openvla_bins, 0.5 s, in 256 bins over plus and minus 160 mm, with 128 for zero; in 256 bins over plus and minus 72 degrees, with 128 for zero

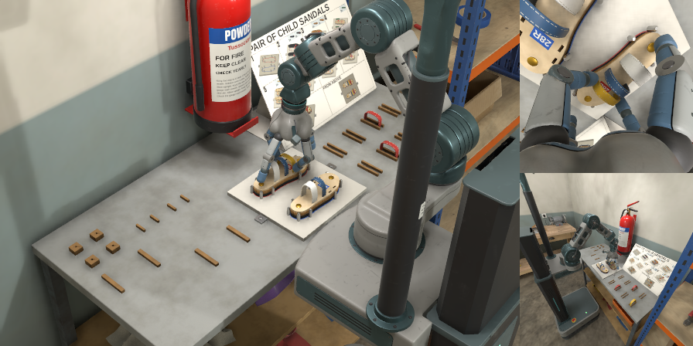R 70 -31 1936, -7 78 62, -74 -46 49, 44, tips 0 -29 156, 98 0 156, 0 33 157, -98 0 156. Base. Camera 1263, 0 -77 -63

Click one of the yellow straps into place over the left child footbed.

128 135 133 128 128 128 46 128 128 128 128 128 128 128 128 128 128 128 128 128 128 128
